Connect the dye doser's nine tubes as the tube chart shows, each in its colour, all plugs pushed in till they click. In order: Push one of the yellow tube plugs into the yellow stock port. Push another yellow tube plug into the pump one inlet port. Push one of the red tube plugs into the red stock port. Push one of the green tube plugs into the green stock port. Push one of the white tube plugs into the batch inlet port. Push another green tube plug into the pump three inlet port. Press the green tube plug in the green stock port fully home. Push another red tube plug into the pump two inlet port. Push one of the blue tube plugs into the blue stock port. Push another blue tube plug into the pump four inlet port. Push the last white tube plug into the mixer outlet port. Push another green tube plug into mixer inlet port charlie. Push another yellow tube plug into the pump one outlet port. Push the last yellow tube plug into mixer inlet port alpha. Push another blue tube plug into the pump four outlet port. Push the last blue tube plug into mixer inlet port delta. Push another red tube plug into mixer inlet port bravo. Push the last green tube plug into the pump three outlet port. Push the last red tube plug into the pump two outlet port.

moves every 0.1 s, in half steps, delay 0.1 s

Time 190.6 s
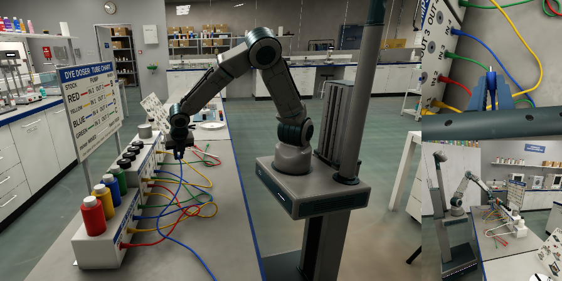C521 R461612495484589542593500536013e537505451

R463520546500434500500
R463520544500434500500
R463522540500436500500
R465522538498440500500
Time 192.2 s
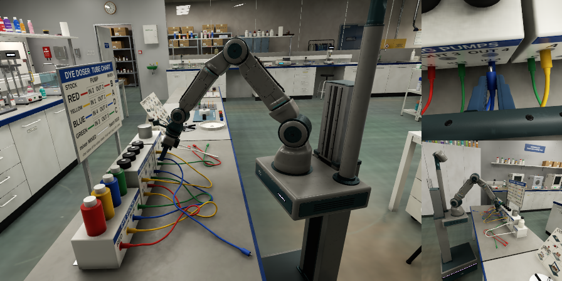C521 R437625519455589500500500600013e524509512

hold
hold
hold
hold
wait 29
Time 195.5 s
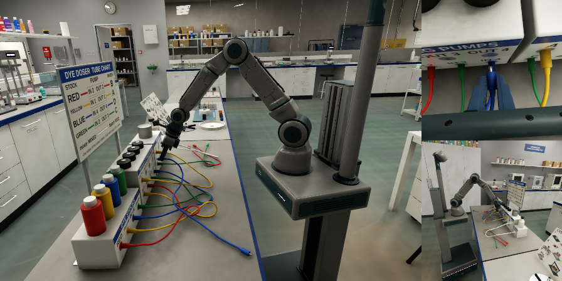C521 R437625519455589500500500600013e524509512

hold
hold
hold
hold
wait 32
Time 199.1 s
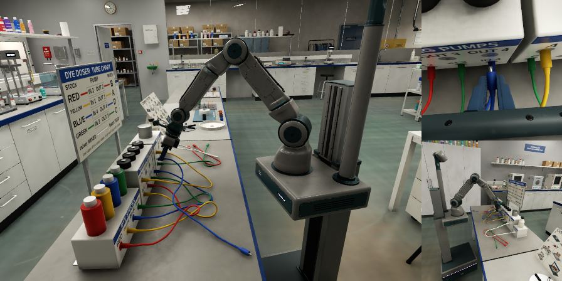C521 R437625519455589500500500600013e524509512

hold
hold
hold
hold
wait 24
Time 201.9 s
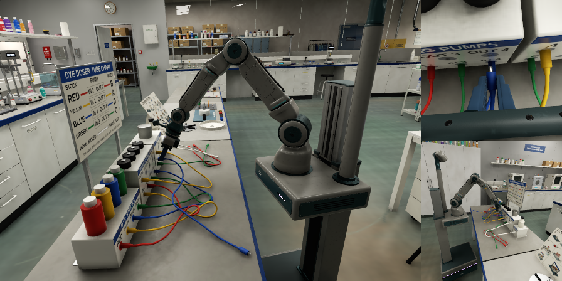C521 R437625519455589500500500600013e524509512

hold
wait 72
R490500501
R480500502
R476500501
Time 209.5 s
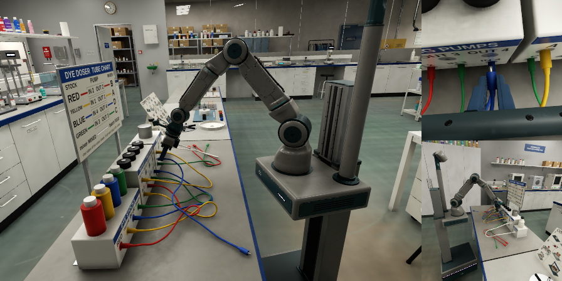C521 R437625519455589500500500600013e524509512

R478500500
R480500500
R480500500
R476500501
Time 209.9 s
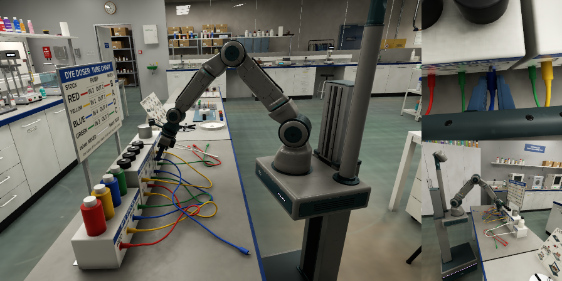C521 R433625519456590500500500600013e521511511

R472500501
R472500501
hold
R490500503
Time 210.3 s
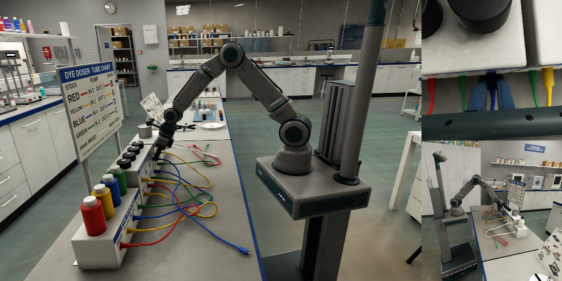C521 R431625519457590500500500600013e520512511

R500500502
R502500502
hold
R502500500
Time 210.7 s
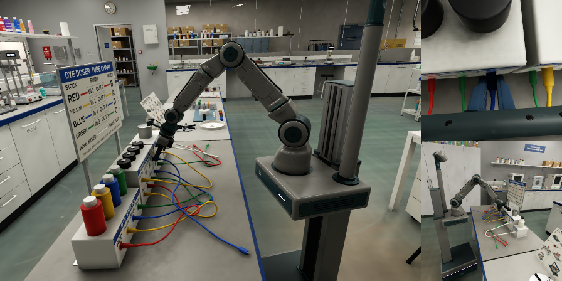C521 R431625519455589500500500600013e521512511

hold
R502500500500500500515
hold
hold
hold
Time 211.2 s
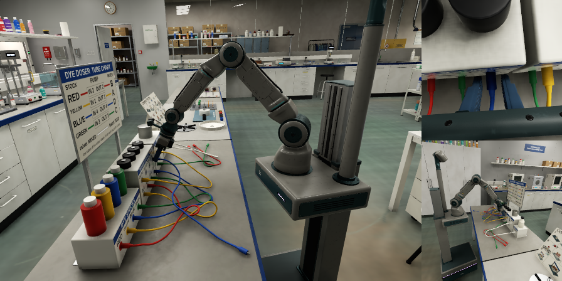C521 R431625519455589500500500600028e521512511

R500496500
R502480500
R508462499500498502500
R520464486500492502500
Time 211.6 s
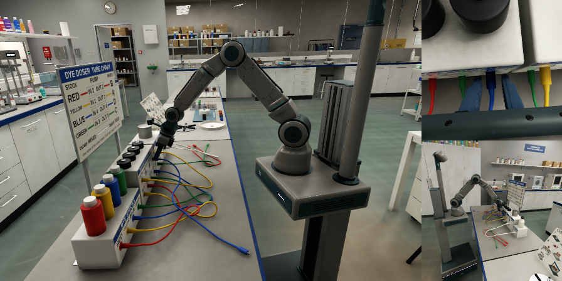C521 R431623519455589500500500600028e521511511

R534478468500482500500
R553496438500464498500
R572506412500446498500
R582512397500436500500
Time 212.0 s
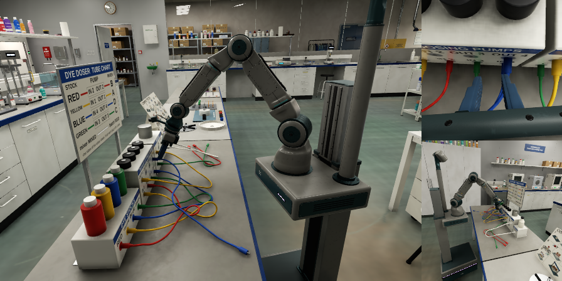C521 R440619510456589492482500598028e528506513

R585516391500432500500
R583518389500432500500
R583518389500430500500
R583518389498430498500
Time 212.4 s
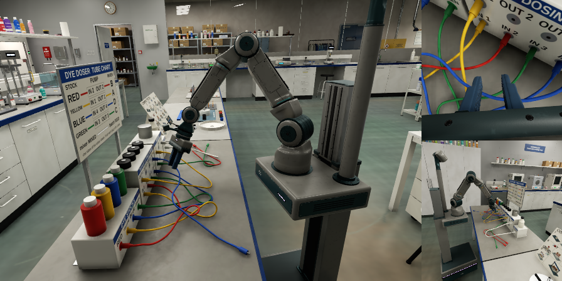C521 R456622488463589473440499580028e535505520

R583518391498432498500
R583518391498432498500
R583518389500432500500
R583518391500432500500
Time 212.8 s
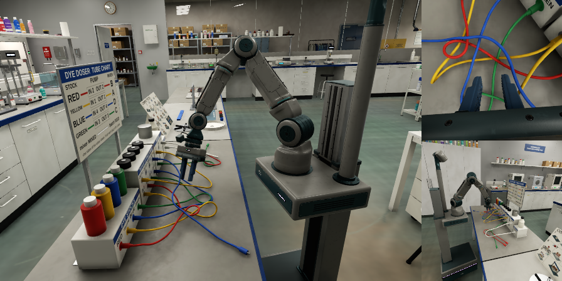C521 R473626466481589459410500543028e534508524

R581518392500434500500
R583518393498434498500
R580518394498434498500
R580520394500434500500
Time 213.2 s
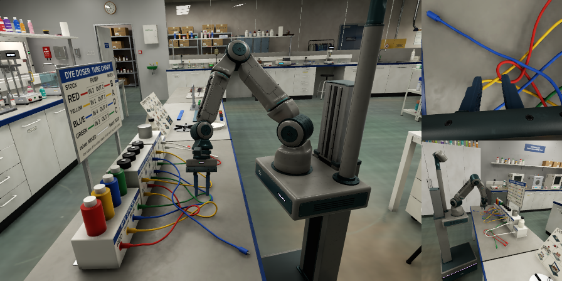C521 R490629444501589455400500497028e525512521

R580522396500436500500
R578524396500436500500
R576528400500436500500
R576530400500436500500
